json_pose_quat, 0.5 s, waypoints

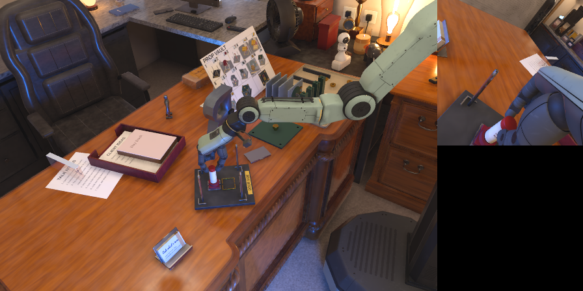R 717 323 109, 5 1 -100, 89 45 5, 9, tips 20 37 148, 21 76 150, 9 54 76, -14 51 67. Base. Camera 272 1117 983, 35 -68 -65, -91 -40 -8
{"arm": {"position": [0.717, 0.323, 0.109], "rotation": [0.019, 0.522, 0.852, 0.020], "gripper": 0.009, "thumb": [0.020, 0.037, 0.148], "index": [0.021, 0.076, 0.150], "middle": [0.009, 0.054, 0.076], "ring": [-0.014, 0.051, 0.067]}, "base": [0.000, 0.000, 0.000]}

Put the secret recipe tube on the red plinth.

{"arm": {"position": [0.717, 0.324, 0.096], "rotation": [0.019, 0.522, 0.852, 0.021], "gripper": 0.000, "thumb": [0.021, 0.047, 0.146], "index": [0.023, 0.065, 0.146], "ring": [-0.014, 0.052, 0.067]}}
